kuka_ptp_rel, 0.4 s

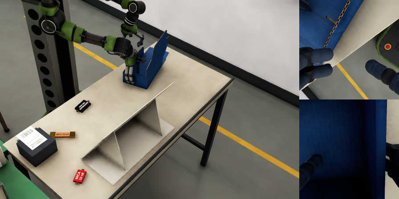R joints -12 -8 89 40 -67 88, 430 -87 837, 17 -1 -99, -2 -100 1, 75, tips 0 -46 146, 12 45 147, -12 45 147. L joints -16 -16 104 22 -102 40, 346 113 872, 29 -1 -96, -87 -42 -26, 40, tips 0 29 130, 12 -27 131, -12 -28 131. Torso joints 784. Base. Camera 941 -1391 2012, -22 69 -69, 93 35 5

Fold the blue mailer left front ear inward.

R: PTP_REL {A1 -0.16, A2 0.72, A3 -4.78, A4 1.26, A5 3.15, A6 -2.80}
R: GRIP(74.6)
L: PTP_REL {A1 1.20, A2 0.34, A3 -3.34, A4 -9.36, A5 -4.10, A6 -16.83}
